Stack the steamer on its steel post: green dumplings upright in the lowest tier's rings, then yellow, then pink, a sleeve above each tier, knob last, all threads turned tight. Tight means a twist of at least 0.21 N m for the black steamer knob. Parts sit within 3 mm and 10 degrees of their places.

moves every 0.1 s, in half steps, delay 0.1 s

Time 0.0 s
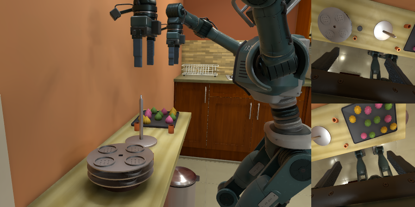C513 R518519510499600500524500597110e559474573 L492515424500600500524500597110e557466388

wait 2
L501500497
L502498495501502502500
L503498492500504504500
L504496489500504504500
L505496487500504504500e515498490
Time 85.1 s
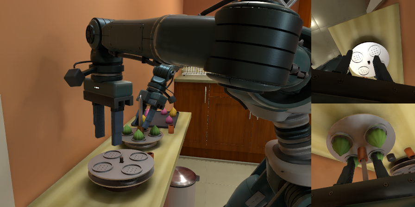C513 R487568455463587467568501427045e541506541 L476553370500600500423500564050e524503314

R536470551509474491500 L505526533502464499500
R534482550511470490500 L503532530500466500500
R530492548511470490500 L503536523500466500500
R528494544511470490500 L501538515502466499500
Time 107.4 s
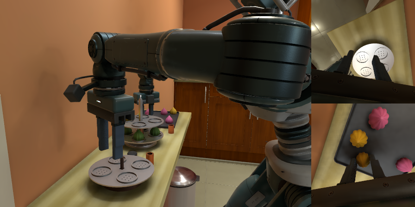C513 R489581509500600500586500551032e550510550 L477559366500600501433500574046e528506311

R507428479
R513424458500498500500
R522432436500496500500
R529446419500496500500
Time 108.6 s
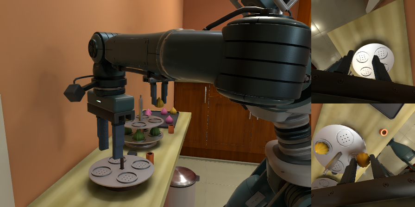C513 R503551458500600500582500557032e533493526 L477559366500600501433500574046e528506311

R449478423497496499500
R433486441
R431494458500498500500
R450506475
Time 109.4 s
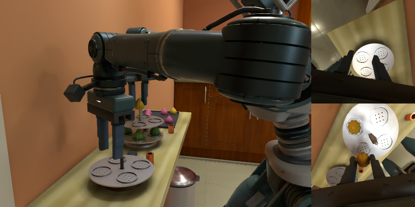C513 R486549442500600500581500559032e524495507 L477559366500600501433500574046e528506311

hold
R499508503
R499520503
R498536501e499508503
R498550501e496518502
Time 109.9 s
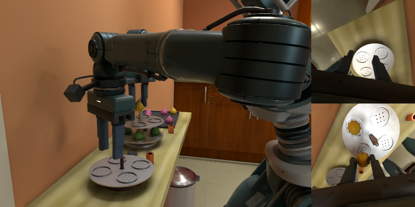C513 R485552442500600500581500559032e524496507 L477559366500600501433500574046e528506311

R500550500e496522502
R500542500
R500528500
R500516500500500500514
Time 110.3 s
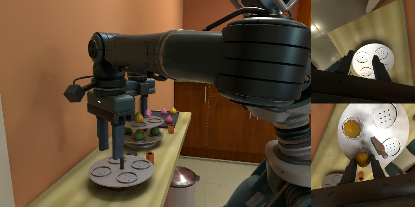C513 R485562442500600500581500559032e523499507 L477559366500600501433500574046e528507311

hold
hold
hold
hold
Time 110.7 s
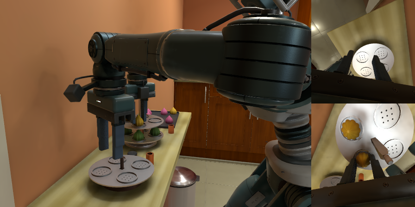C513 R485564442500600500581500559032e523500507 L477559366500600501433500574046e528506311

hold
hold
hold
hold
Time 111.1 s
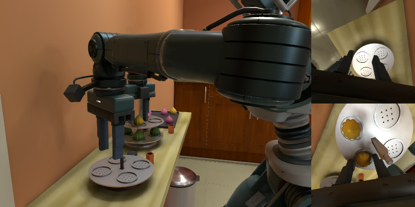C513 R485564442500600500581500559046e523500507 L477559366500600501433500574046e528507311

hold
R500488500
R503470501
R506444504
R518432509500498500500
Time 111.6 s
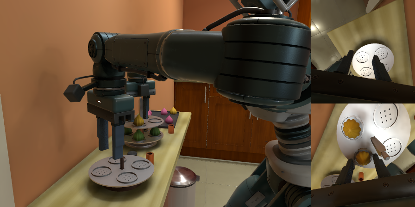C513 R486559442500600500581500559046e524497508 L477559366500600501433500574046e528506311

R549456523500496500500
R577492538500496500500
R578516555500494500500
R570526570500492500500
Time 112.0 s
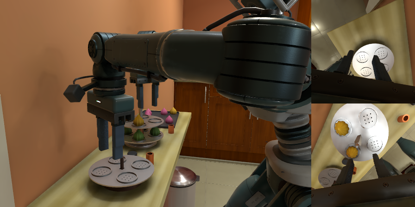C513 R495552447500600500580500561046e527494516 L477559366500600501433500574046e528507311

R558526585500490500500
R545520596500488500500
R532514602501488497500e566508585
R526512603501488497500
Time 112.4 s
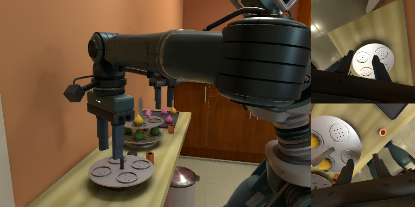C513 R509557468499600499574501567046e542497540 L477559366500600501433500574046e528506311

R523508605502488499500
R519506607502488499500
R515504608502488499500
R514504607500488500500
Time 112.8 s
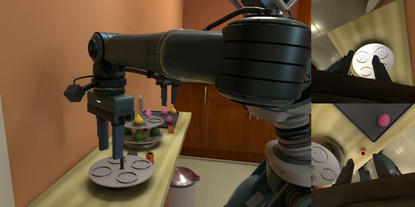C513 R514558491500600500567501574046e560501555 L477559366500600501433500574046e528506311

R514504607499486498500e584510539
R514502605501486497500
R513502603502488499500
R514504605500488500500
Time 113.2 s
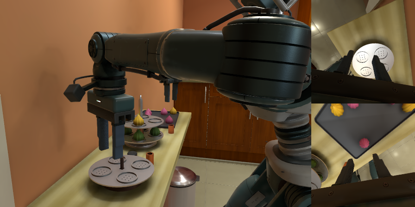C513 R517559515500600499559500580046e578504562 L477559366500600501433499574046e528506311

R514504607500488500500
R514506605500488500500
R513516603500490500500
R513528598503492501500
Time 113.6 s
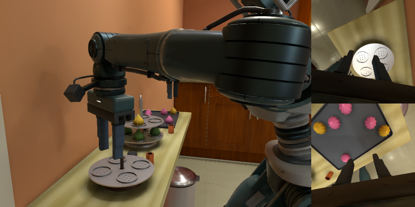C513 R520560539500600499552501585046e592508565 L477559366500600501433500574046e528506311

R509546578503494501500
R507560555
R503552530
R501534511
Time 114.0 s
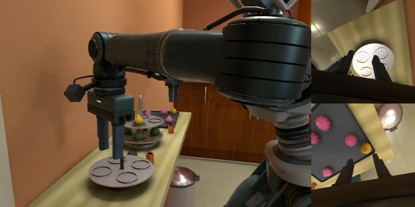C513 R522571554500600500549500587046e596511565 L477559366500600501433500574046e528506311

R499516503
hold
hold
R499510498
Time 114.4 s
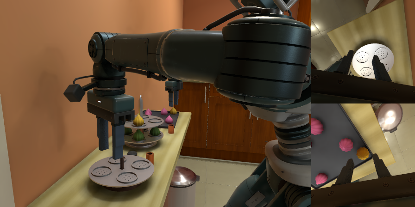C513 R522574555500600500549500587046e596512565 L477559366500600501433500574046e528506311

R497522499
R498536501
R500540500e494500501
R500530500
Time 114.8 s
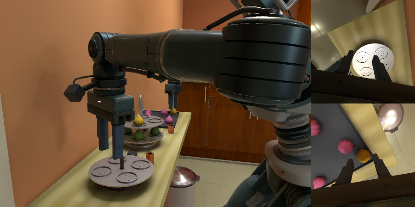C513 R521579555500600500549500587046e595512565 L477559366500600501433500574046e528506311

R500516500
hold
hold
R500500500500500500489
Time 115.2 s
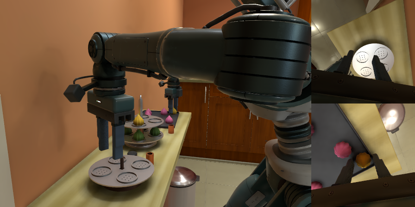C513 R522583555500600500549500587046e595512565 L477559366500600501433500574046e528506311

hold
hold
hold
R500500500500500500495
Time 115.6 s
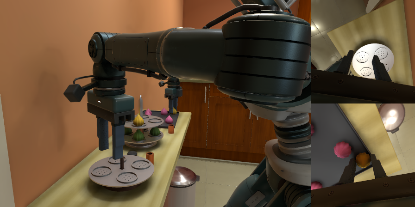C513 R522583555500600500549500587035e595512565 L477559366500600501433500574046e528506311

hold
hold
hold
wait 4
R500488500
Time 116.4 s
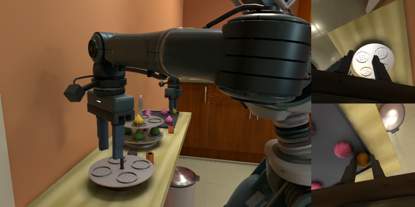C513 R522583555500600500549500587032e595512565 L477559366500600501433500574046e528506311

R500472500
R500448491
R496430478
R489426454500502500500
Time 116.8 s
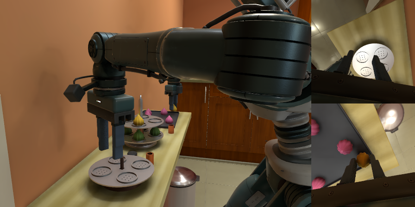C513 R521575554500600500549500587032e595511565 L477559366500600501433500574046e528506311

R484436430500504500500
R480452414500506500500e460476495
R478468406499506498500e445478493
R478474401499506498500e437482489
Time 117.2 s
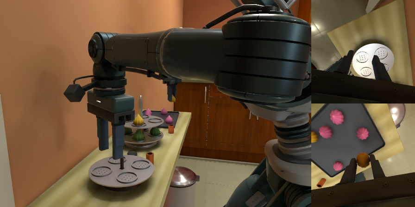C513 R518563540500600500552500586032e590508565 L477559366500600501433500574046e528506311

R477482400500508500500e432480484
R477482400500508500500
R477480398498508501500
R477482398498508501500
